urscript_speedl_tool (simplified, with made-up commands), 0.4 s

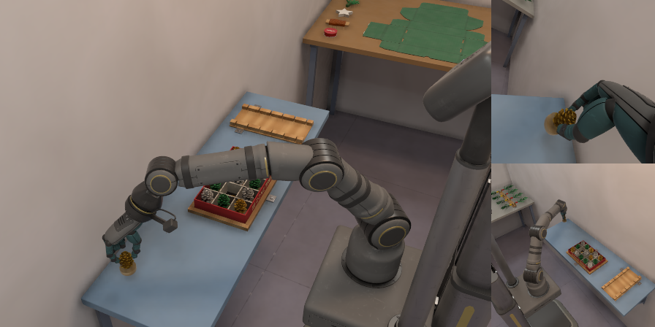R -260 866 704, 0 100 0, -93 0 -36, 14, tips 13 20 104, 12 55 106, 5 37 55. Base. Camera 966, 0 65 76, 100 0 0

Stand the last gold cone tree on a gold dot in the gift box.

speedl(in_tool([-0.114, -0.201, -0.027, 0.00, 0.00, 0.00]), a=5)
rq_move(255)
set_thumb([0.000, 0.000, 0.000])
set_index([0.000, 0.000, 0.000])
set_middle([0.000, 0.003, -0.004])
set_base([0.000, 0.000, 0.000])
